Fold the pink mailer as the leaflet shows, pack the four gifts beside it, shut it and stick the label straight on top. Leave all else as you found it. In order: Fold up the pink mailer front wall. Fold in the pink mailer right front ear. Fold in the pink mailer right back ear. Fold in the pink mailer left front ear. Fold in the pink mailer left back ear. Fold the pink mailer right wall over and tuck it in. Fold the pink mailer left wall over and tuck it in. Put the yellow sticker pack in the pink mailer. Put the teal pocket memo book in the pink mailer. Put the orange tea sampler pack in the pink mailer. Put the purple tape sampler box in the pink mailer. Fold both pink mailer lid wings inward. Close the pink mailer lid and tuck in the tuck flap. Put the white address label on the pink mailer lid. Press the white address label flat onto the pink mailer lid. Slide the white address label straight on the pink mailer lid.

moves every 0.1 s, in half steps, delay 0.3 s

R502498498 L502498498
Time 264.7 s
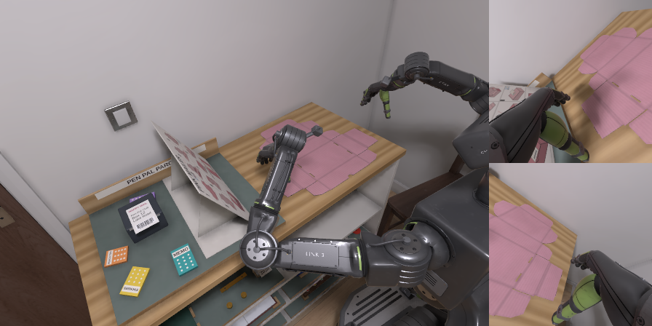C541 R603655488500600500454500589096t515488623i521606624m504606625r487607622l472604602e683639464 L508666431500600501546501411096t515512623i521394624m504394625r487393622l472396602e490656348

hold
Li501500500r500511501l500502501
Li502500500m501500500r500542494l502524507
Li502500500m502500500r502563467l506554496
Lr503551448l507561468
Ll505539455
Ll501511465
Ll500499484
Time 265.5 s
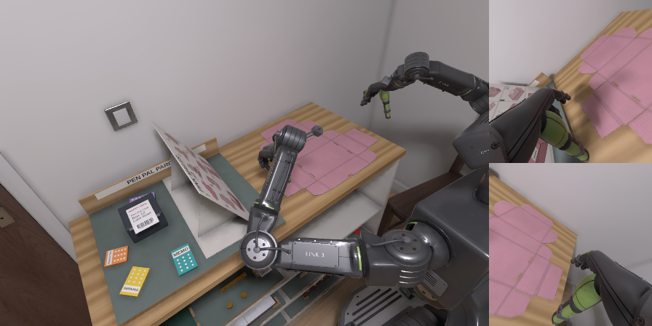C541 R603655488500600500454500589096t515488623i521606624m504606625r487607622l472604602e683639464 L508666431500600501546500411096t515512623i523395624m505394625r488449603l476437606e490656348

Lr500499495l500499494
Ll501500497
Ri501500500r500489501l500498501
Ri502500500m501500500r500458494l502476507
Ri502500500m502500500r502437467l506446496
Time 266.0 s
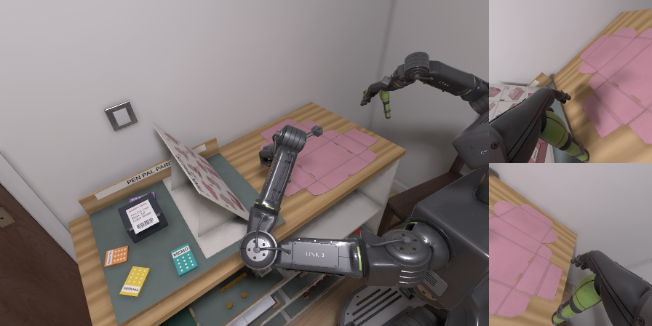C541 R603655488500600500454500589096t515488623i521606624m504606625r487607622l472604602e683639464 L508666431500600501546500411096t515512623i523394624m506394625r490460568l478461561e490656348

Rm502500500r503449447l507439468
Rr502476457l505461455
Rl501489465
Rl500501484
Rr500500498l500501494
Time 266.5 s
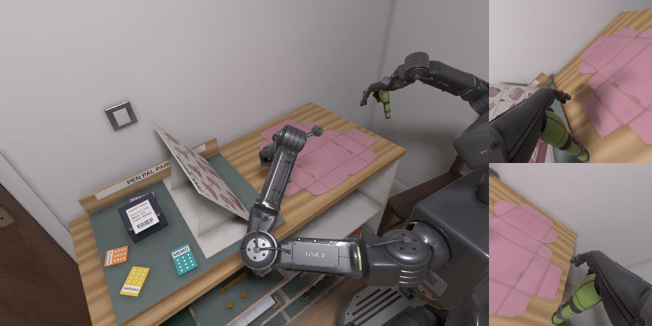C541 R603655488500600500454500589096t515488623i523605624m506606625r489543591l477550598e683639464 L508666431500600501546500411096t515512623i523394624m506394625r490460566l479461560e490656348

R502494500r500501496l501500497 L502494500
R502484500r500501496e500486500 L502482500e500486502
R502470498r500500498e500470500 L502468500e500470500
R502456498r500501499e500460500 L502456498e500460500
R502448498e498456500 L502450498e500456502
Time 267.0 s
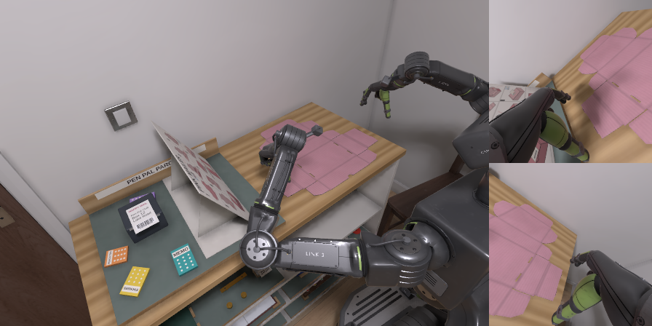C541 R603654488500600500454500589096t515488623i523606624m506606625r490539568l479539560e683639464 L508666431500600501546500411096t515512623i523394624m506394625r490460566l479461560e490656349

R502446498e496454501 L502446498e501454504
R502454498r500500499e498456500 L502452500e500456502
R502456500e500458500 L502456500e500458502
R502456500e500458500 L502456498e500458500
R502454498e500458500 L502454498e500458500
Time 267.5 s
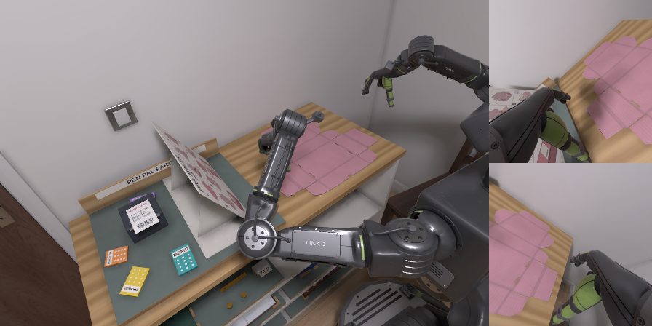C541 R603642488500600500454500589096t515488623i523606624m506606625r490540567l479539560e683628464 L508653431500600501546501411096t515512623i523394624m506394625r490460566l479461560e490645349

R502458498e500460500 L502458498e500460500
R502460498e500462500 L502460498e500462500
R502462498e500462500 L500460498e500462500
R502460498e500462500 L500460500e500462500
R502464500e500464500 L502464500e500464500
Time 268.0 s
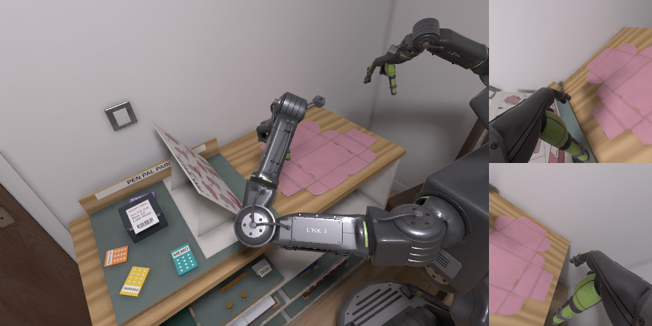C541 R603630488500600500454500589096t515488623i523606624m506606625r490540566l479539560e683617464 L508642431500600501546501411096t515512623i523394624m506394625r490460566l479461560e490633349

R502474500e502470502 L502474498e499470496
R502486498e502484502 L502486498e499482496
hold
hold
hold
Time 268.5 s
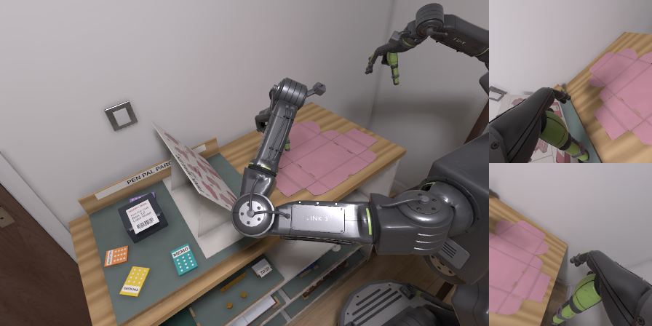C541 R603622488500600500454500589096t515488623i523606624m506606625r490540566l479539560e683607464 L508633431500600501546501411096t515512623i523394624m506394625r490460566l479461560e490624349

hold
hold
B492497502
B479493506
B465488511
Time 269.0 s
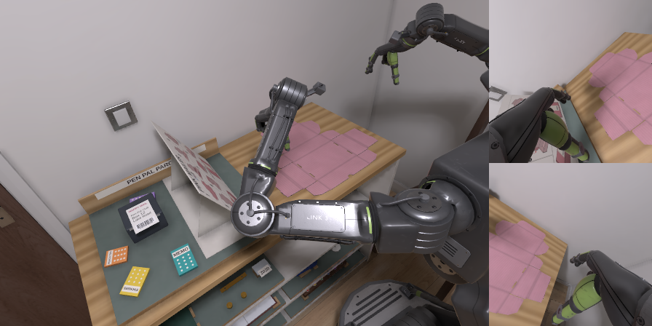C541 R603622488500600500454500589096t515488623i523606624m506606625r490540566l479539560e683606464 L508633431500600501546501411096t515512623i523394624m506394625r490460566l479461560e490623348

B455484514
B450482515
B452483514
B462487512
B476492508
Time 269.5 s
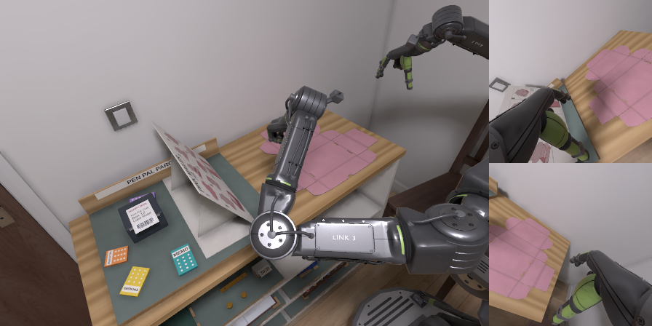C541 R609622478500600500452500587096t515488623i523606624m506606625r490540566l479539560e691606456 L516633418500600501549500413096t515512623i523394624m506394625r490460566l479461560e501623334

hold
hold
hold
hold
hold
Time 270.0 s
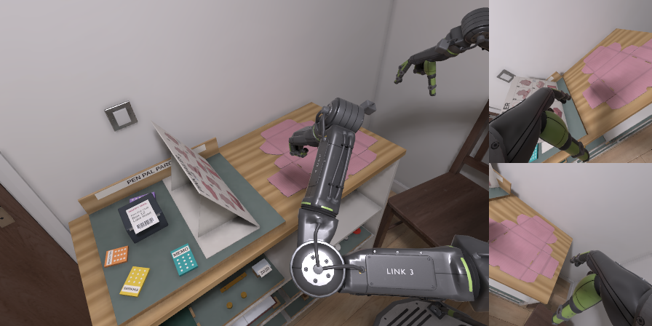C541 R619621464500600500448499586096t515488623i523606624m506606625r490540566l479539560e700606446 L529632400500600501552501415096t515512623i523394624m506394625r490460566l479461560e515623318

hold
hold
R500500502
hold
hold
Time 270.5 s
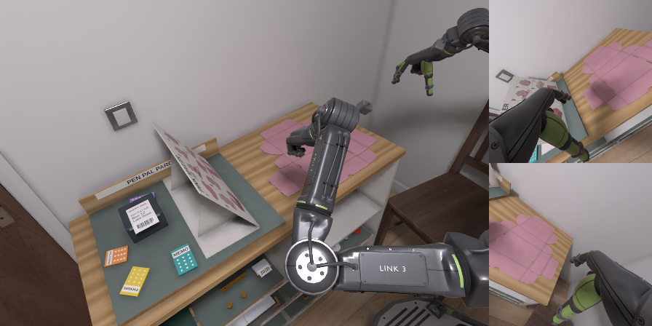C541 R618621465500600500448500586096t515488623i523606624m506606625r490540566l479539560e700606446 L527633401500600501552501415096t515512623i523394624m506394625r490460566l479461560e515623318

hold
R501498496498500502500
R497500496497502505500
R493506497491506508500
R488512498485508510500e498502500
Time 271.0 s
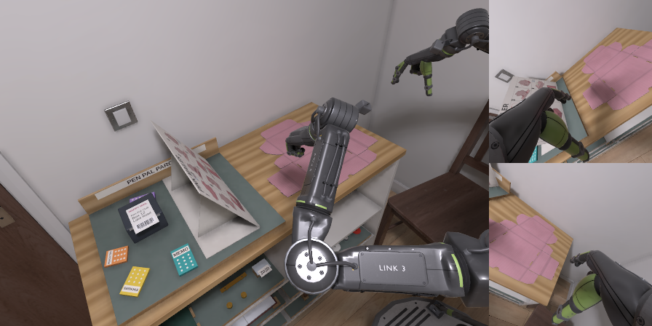C541 R618622465500600500448500586096t515488623i523606624m506606625r490540566l479539560e700606446 L527633402500600501552500415096t515512623i523394624m506394625r490460566l479461560e515623318

R481516497480510513500e500502500
R477516496477514518500e498510502
R473518494471518523500e498512502
R469520495465522524500e500512502
R467522497462526526500e498514502
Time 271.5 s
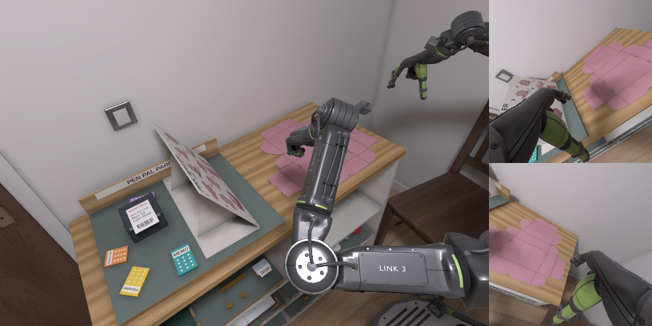C541 R613625464490599487454507589096t515488623i523606624m506606625r490540566l479539560e700607447 L527633402500600501552500415096t515512623i523394624m506394625r490460566l479461560e515623318

R463520498456530529500e498514502
R462520502450534530500e498518502
R461516508444540531500e498520502
R461516512438546532500e500520502
R463514520434550533500e500522502
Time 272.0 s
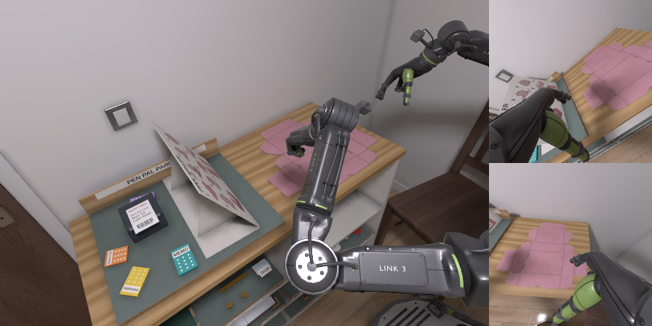C541 R602631462461583459472531591096t515488623i523606624m506606625r490540566l479539560e700611447 L527633402500600501552500415096t515512623i523394624m506394625r490460566l479461560e515623318

R465514534428556532500e496524503
R469514546424560532500e496524503
R475516557420564531500e498526500
R483518572414568532500e500526502
R494526586410572533500e500528500
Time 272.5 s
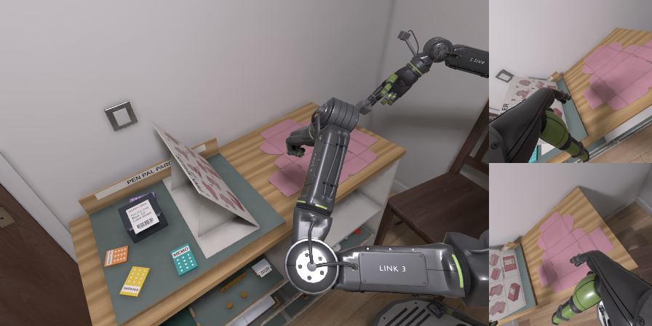C541 R590634468420534451494577563096t515488623i523606624m506606625r490540566l479539560e700616448 L527633402500600501552501415096t515512623i523394624m506394625r490460566l479461560e515623318

R508532598408576533500e502526500
R521540606406578533500e504526497
R525546607401578540500e496532499
R506528590399570551500e478530502
R468500552402554560500e458530503
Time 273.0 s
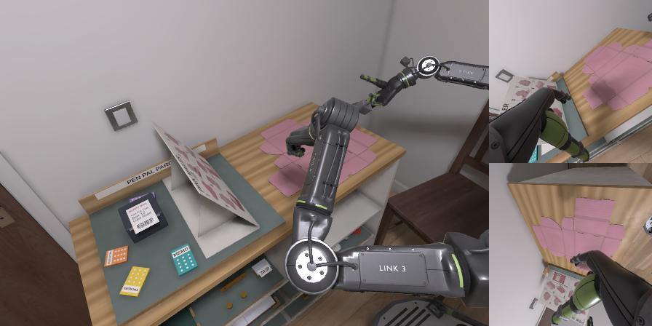C541 R586640493402485510484598489096t515488623i523606624m506606625r490540566l479539560e700623448 L527633402500600501552501415096t515512623i523394624m506394625r490460566l479461560e515623318

R438478520411540563500e445530501
R432478507413534563500e439530500
R438488504410530559500
R444508503406530556500
R449526500403528552500
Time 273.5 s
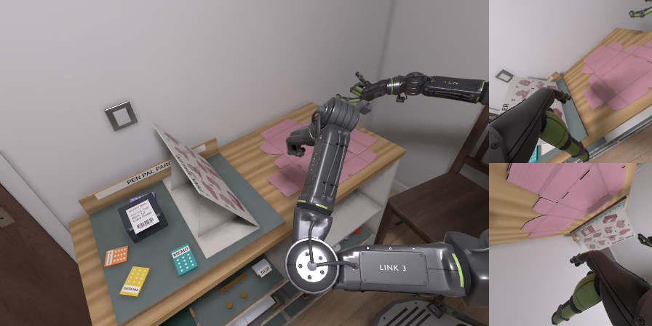C541 R580642512433486573428537441096t515488623i523606624m506606625r490540566l479539560e693631448 L527633402500600501552500415096t515512623i523394624m506394625r490460566l479461560e515623318

R452542492402526546500
R453556483401526542500
R456564477399528537500e444528481
R465568473396532531500e447522482
R482566479402536520500
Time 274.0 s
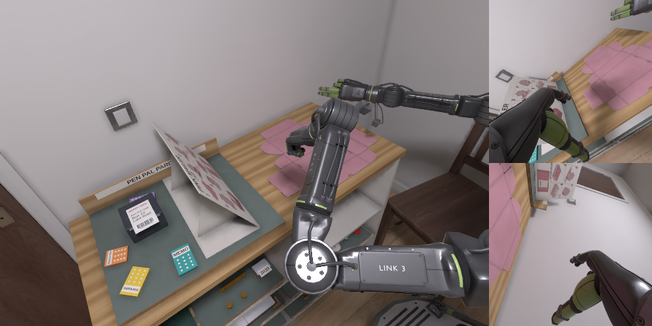C541 R566651513452536580417452472096t515488623i523606624m506606625r490540566l479539560e677639446 L527633402500600501552500415096t515512623i523394624m506394625r490460566l479461560e515623318

R510554496424538506500
R537536516448536490500e475494494
R557528527462530480500e481492495
R567524526470524475500e486490498
R565524516473518472500e486488498
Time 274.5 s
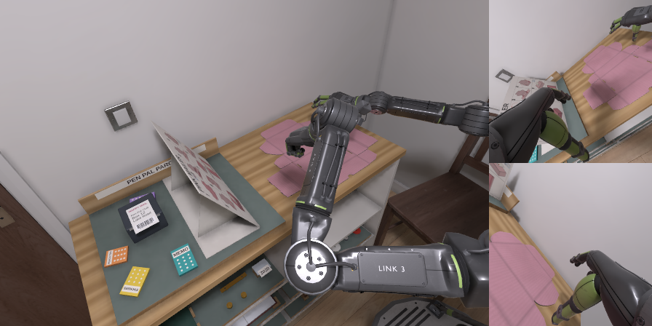C541 R562670509463583542431445547096t515488623i523606624m506606625r490540566l479539560e665643442 L527633402500600501552501415096t515512623i523394624m506394625r490460566l479461560e515623318

R559524505474514474500e488488498
R554520495472510478500e488490498
R547518488473506482500e489492498
R540514483475502484500e489490498
R535512480478500487500e490492500
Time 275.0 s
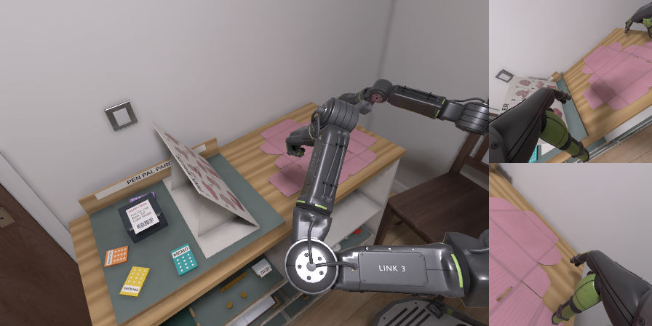C541 R579678514491597521433478571096t515488623i523606624m506606625r490540566l479539560e662641442 L527633402500600501552501415096t515512623i523394624m506394625r490460566l479461560e515623318

R529510479480500489500e492492499
R523508482482500491500e489492498
R518502485487500494500
R514500488489500496500
R511500492
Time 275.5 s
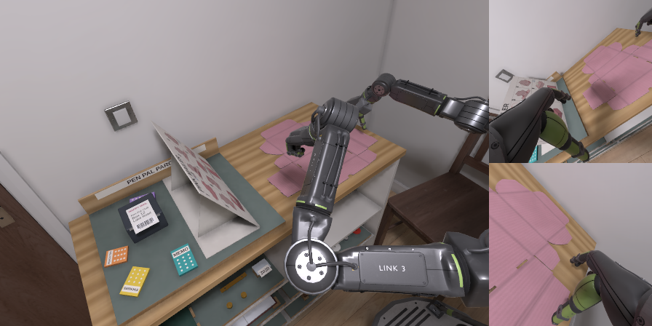C541 R589683509504600499433503574096t515488623i523606624m506606625r490540566l479539560e661640441 L527633402500600501552501415096t515512623i523394624m506394625r490460566l479461560e515623318

hold
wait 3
R504496497
R505496495
hold
hold
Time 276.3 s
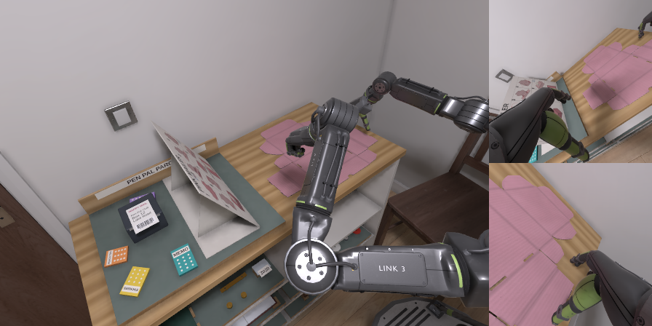C541 R591684507507599493433510574096t515488623i523606624m506606625r490540566l479539560e660639442 L527633402500600501552501415096t515512623i523394624m506394625r490460566l479461560e515623318

hold
Rt500506501i500492501m500493500 L488536536498502500500t500494501i501508501m500507500
Rt500512501m500488500 L473574573496504499500t500488501m500512500
Rt500508501i501493501m500489500 L468592588493504497500t500492501i500507501m500511500
Rt500506500i501495500m500495500 L468592588496504499500t500494500i500505500m500505500
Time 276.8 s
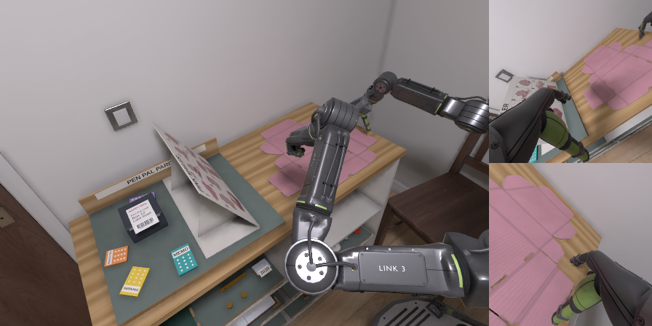C541 R591683506507599493433510574096t515488623i523606624m506606625r490540566l479539560e661640442 L527633402500600501552501415096t515512623i523394624m506394625r490460566l479461560e515623318

Rt500505501i500497500m500498500l500500499 L469590586496506499500t500495501m500502500l500500499
Rt500518501i499491501m500493500r500500498l500500498 L469590584496506499500t500483501i500509501m500507500r500500497l500500498
Rt500506500i500498500m500497500r500500499l500500499 L467590586496504499500t500494500i500502500m500503500r500500499l500500499
Rt500513500i500493501m500493500r500501498l500501498 L467590586498504498500t500503499i500499500m500499500l500500501e535520577
Rt500491499i500503499m500503500r500500501l500500501 L471584582498504500500t500509499r500500501l500500501
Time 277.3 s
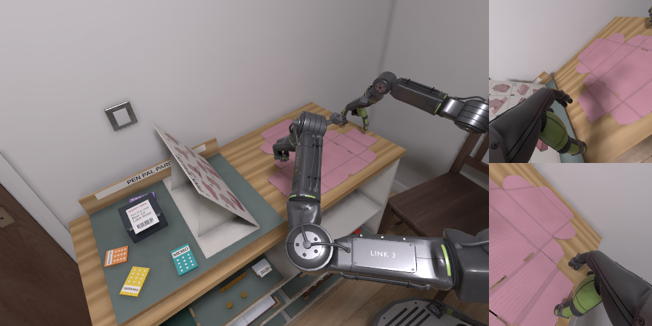C541 R591683506507600493433510574080t515500624i524594626m506595625r490540566l479539560e661640442 L519656424503600495548495413080t515500624i524406626m506406625r490460566l479461560e518632333

L472578575498504500500
L482552552498502500500
R504496497 L495520519
Rt500498500
hold
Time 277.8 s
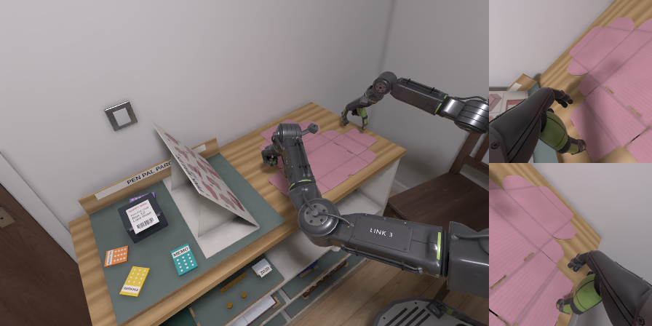C541 R591683506507600493433510574072t515505625i523592626m506592625r490540565l478539559e661640442 L510680447505599491544489411077t515499624i524407626m506407625r490460566l479461560e528637353

hold
hold
L502498500
L504496499
hold
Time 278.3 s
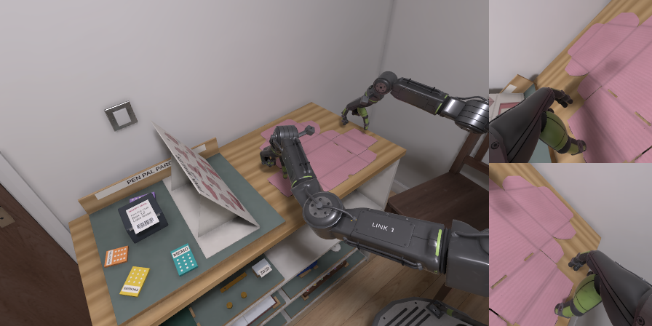C541 R592683506507600493433510574078t515500624i523593625m506593625r490540566l478539559e661640442 L509682449505599491544490411078t515499624i524407626m506407625r490460566l479461560e531638356

hold
hold
R498524500498498500500 L504520501
R494546501 L505542505
R496544499 L505544503
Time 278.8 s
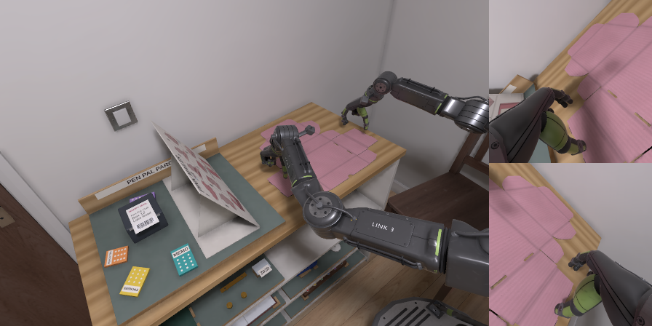C541 R591683506507600493433510574078t515500624i523593625m506593625r490540566l478539559e661640442 L509682450505599491544490411078t515499624i524407626m506407625r490460566l479461560e531638357

R500528498 L504528499
R504512497 L504512497
R505506495 L503504495
Lm501500500
Rm501501500
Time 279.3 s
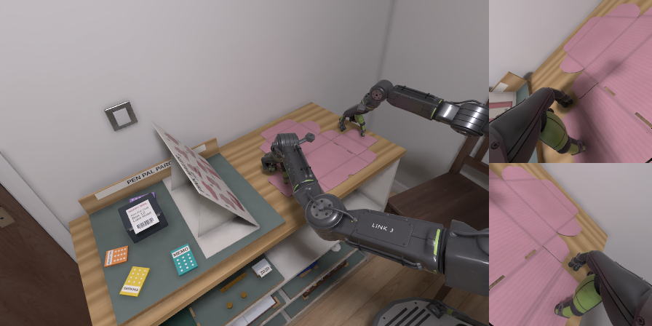C541 R590692507507599492433510573078t515500624i523593625m506592625r490540566l478539559e658641440 L510691451504600491544490411078t515500624i524407626m506407625r490460566l479461560e532641358

R505504495 L503504495
R510502486m501501501 L510502486
R518502475 L517500477i500501499m501501501
R532502458 L528500463498502500500
R544504446497502496500 L537500454
R549506441 L542500449498502498500
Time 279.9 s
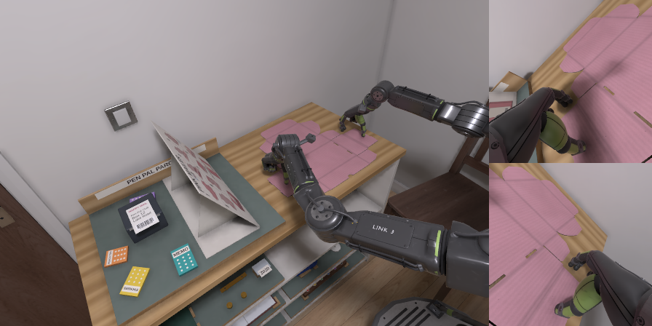C541 R591692506506600493433509573079t515500624i523593625m506595625r490540566l478539559e660643440 L510691450504600492544491411079t515500624i524406626m506406625r490460566l479461560e532642356

R549506441m499497500 L542500449498502498500i500500501m500502500e479504455
R549508441495502497500 L543500451498502498500
R549508441495504497500i501499501m499496501 L543500451498504498500m499502500
R549508441 L543500451
R549508439495502497500m500496501 L543500451498502498500
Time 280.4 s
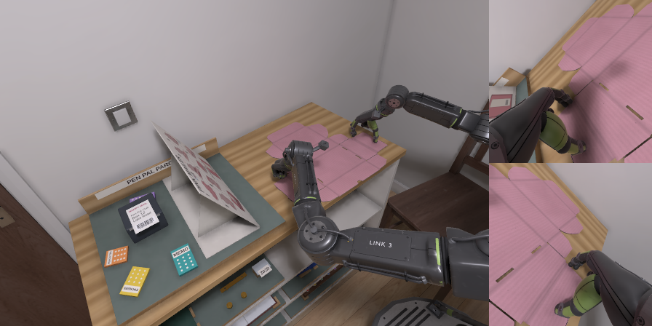C541 R600691494506600494433509574080t515500624i523594625m507596625r490540566l478539559e678654441 L519691439504600492543491410079t515500624i524406625m507406626r490460566l479461560e525645344

R549510439495502497500 L543500451498502498500i500501500
R546510444495502497500m500496500 L539500455
R530510463 L524502472498502500500
R516510483i500498500 Lm501500500
hold
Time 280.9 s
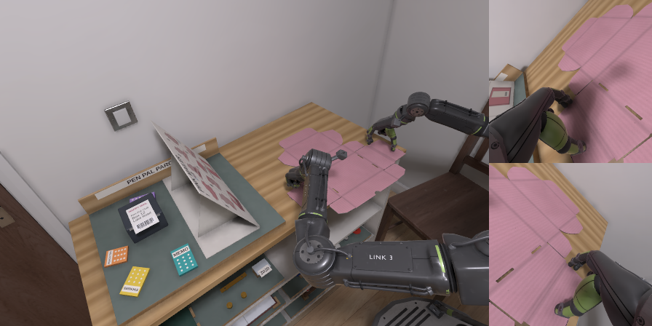C541 R612691479505600493435508576079t515500624i524594626m506594625r490540566l478539559e695660438 L530690425504600491541490409078t515500624i523406626m506407626r490460566l479461560e522647332

Ri500497500m501497501 L502500500i501501500m500499500
R503504493498500498500t500506500i500494500m500492500 L504496501500504498500t500494500i501505500m500505500
R494476477509496507500t500512500i500488500m500487500 L513474518504520499500i500505500
R483448456521490519500i500488500m500488500 L522450537508538501500i500505500
R478444429533488531500t500511500i500488500m500488500 L540450548511554502500t500496500
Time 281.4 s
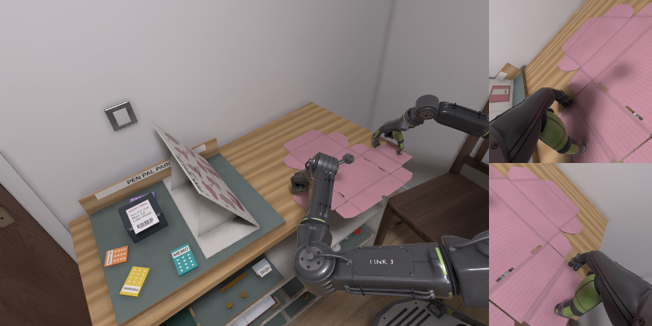C541 R616691475505600493436509576078t515500624i524594625m506592625r490540566l478539559e699661437 L533690422503600491540490409078t515500624i524407625m507408625r490460566l479461560e521647330

R478462400543490538500t500510500i500488500m500489500 L557466552510564500500t501483499i499509500m500508499r500500498l500499498
R477476380545490543500t500510500i500489500m500495500 L565480554508570499500t500492500i500504500m500504499r499500500l500500499
R472484377543490544500t500508500i500494500m500496500 L565488554506570499500t500502500i501500500m499500500r500500501l500500501
R466498380539494540500t500503500i500497500 L565500548506570499500i500497500m500497500l500500501
R461512383534496537500t500499500m500499500 L562512545504570499500i500498500
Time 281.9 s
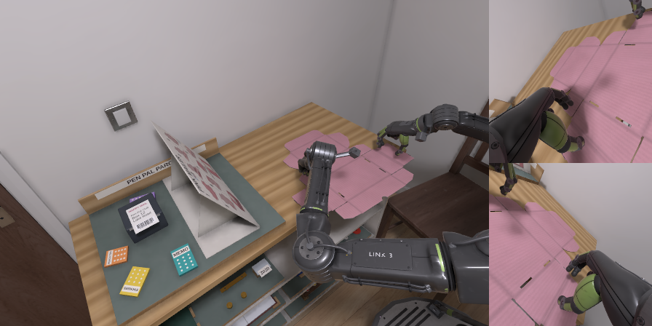C541 R611682464488598512432483571049t515514625i524579626m506576625r490540566l478539559e707665432 L540683431501600496509496401065t515493624i524413625m507413625r490460566l479461559e522645336

R457522383532496533500t500506499i499496499m500496499r500500499l501500499 L561520541502570500500m500499500e544500572
R455528386532498533500t500502500i499500500m500499500r500500501l501500500e486570385 L561524537502568500500
R456532388532500533500i500501500e482558385 L540516524502546500500
R456532388529500532500r500500501e477542408 L515506508
R468520416522498521500m500501500
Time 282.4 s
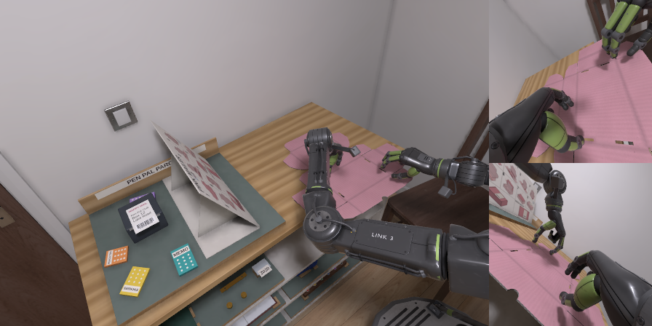C541 R601680430450574546446432550033t515522624i524569625m506570625r490540566l479539559e709686408 L559684445501600499440500420062t515491624i524415625m506415625r490460566l478461559e531645354

R486506464509498509500
L500498500
hold
hold
hold
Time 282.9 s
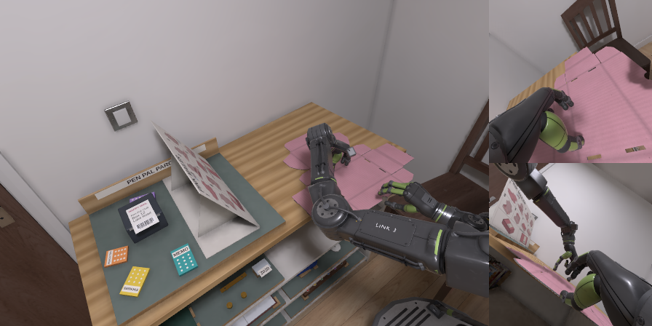C541 R591685408437550559463414534031t515524625i524570625m506570625r490540566l479539559e705696388 L564686449501600500425501433062t515492624i524415625m506414625r490460566l478461559e536645361

R502498498
L499498496
hold
hold
R493514493 L501514496500502500500
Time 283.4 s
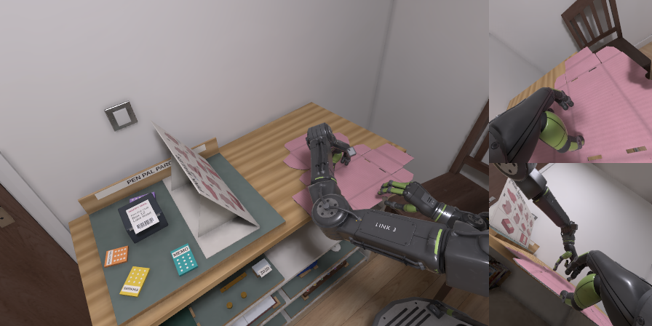C541 R591685409437551559463414534031t515524625i524570625m506570625r490540566l479539559e705696389 L564686449500600500426500433062t515492624i524415625m506414625r490460566l478461559e536645361

R486532490500502500500 L501530492500504500500
R487536494 L501534494
R493530505 L501526496
R491518520500502502500 L502514498500500502500
R485508531 Li500499500
